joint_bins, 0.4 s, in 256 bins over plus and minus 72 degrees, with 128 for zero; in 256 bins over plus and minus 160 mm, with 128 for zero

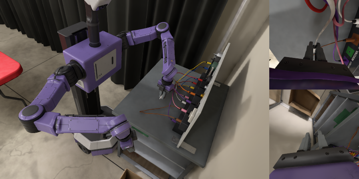R joints 105 67 82 101 -51 -93 16, 543 -296 931, 20 21 -96, -72 70 0, 27. L joints 118 38 59 104 -47 -84 -20, 497 141 872, 2 -3 -100, 98 -20 3, 12. Torso joints 650. Base. Camera 702 -605 1674, -35 60 -72, 82 57 8

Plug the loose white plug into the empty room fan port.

128 128 128 128 128 128 128 75 132 127 128 125 130 118 125 1 128 128 128 128
